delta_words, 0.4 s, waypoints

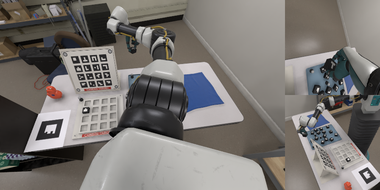R -68 488 700, 1 96 -29, 62 22 75, 21, tips 15 21 124, 15 70 125, 6 44 63, -10 41 57, -22 42 51. Base. Head -75 57. Camera 724, 0 84 54, 100 -1 0

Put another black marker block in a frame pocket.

R left 75 up 83 near 9 tipnear 2 ccw 38 tipleft 5 close 15t501519495i502482496m500500500r499501499l500500499 E500500
